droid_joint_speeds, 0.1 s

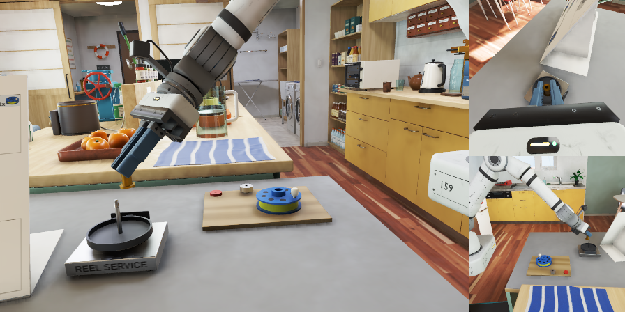R joints 9 37 99 -96 -25 -109, 751 -13 131, 65 33 -69, 45 -89 0, 13. Torso joints 478. Base. Camera 685 478 255, -19 -95 -24, -98 20 -5

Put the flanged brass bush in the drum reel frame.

[-0.11, 0.13, -0.27, -0.24, 0.06, 0.35, 1.00, 0.000, 0.000, 0.000, 0.00]
